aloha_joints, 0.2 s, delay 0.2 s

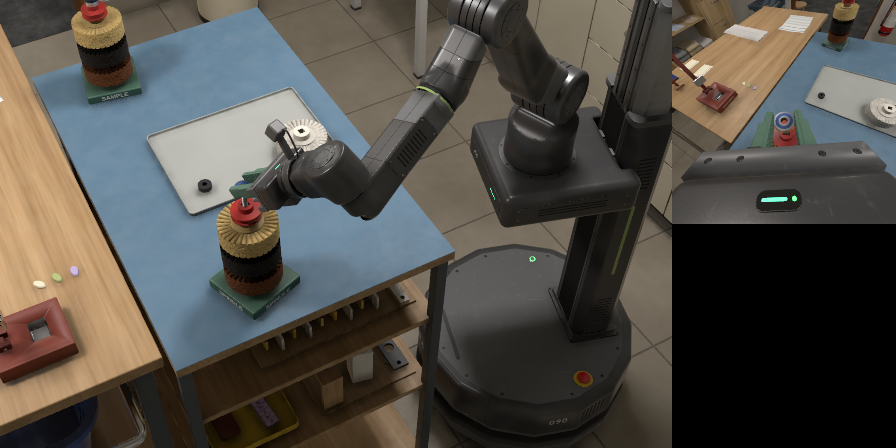R joints -39 46 66 -61 70 -76, 698 234 277, 62 -55 -56, -66 -75 0, 28. Torso joints 475. Base. Camera 730 1383 1428, -11 -66 -74, -98 18 -2
[-0.672, 0.800, 1.154, -1.057, 1.220, -1.335, 0.25, 0.475, 0.000, 0.000, 0.000]

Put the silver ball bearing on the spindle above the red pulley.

[-0.672, 0.801, 1.157, -1.059, 1.217, -1.330, 0.00, 0.475, 0.000, 0.000, 0.000]
